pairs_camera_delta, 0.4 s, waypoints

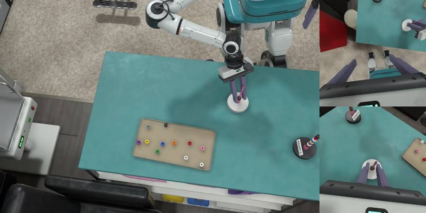R 330 -36 1441, 25 75 61, -92 38 -9, 27. L 597 -308 1264, 6 38 92, -99 15 1, 128. Base. Camera 2194, -6 -38 -92

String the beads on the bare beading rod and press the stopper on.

R: position x=-26 y=-34 z=+15 rotation rx=+0.1 ry=+0.4 rz=+0.9
